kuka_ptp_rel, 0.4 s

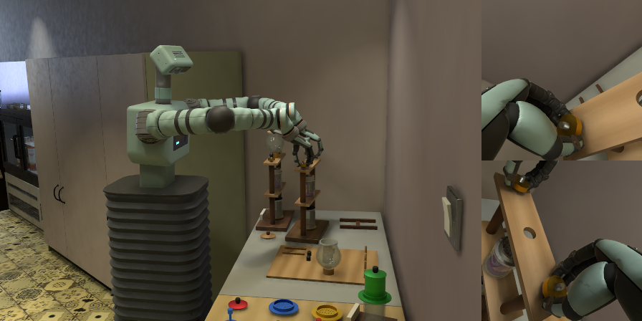R joints 93 45 -80 88 90 -65 62, 579 -50 304, 0 0 -100, 89 45 -1, 22, tips 11 22 104, 18 56 105, 3 56 104. L joints 89 45 -75 86 86 -92 103, 604 119 302, -1 0 -100, -98 -20 1, 22, tips 14 -20 104, 18 -56 105, 3 -54 104. Torso joints 299. Base. Camera 736 -1928 697, -20 96 -20, 98 20 -3

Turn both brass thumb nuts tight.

R: PTP_REL {A1 7.77, A2 -7.14, A3 -8.47, A4 -1.87, A5 1.99, A6 -20.54, A7 46.87}
R: GRIP(7.1)
R: SET_thumb({thumb_x 1.5, thumb_y 0.1, thumb_z 0.0})
L: PTP_REL {A1 -6.59, A2 4.36, A3 7.90, A4 -1.55, A5 6.01, A6 19.55, A7 -49.60}
L: GRIP(6.9)
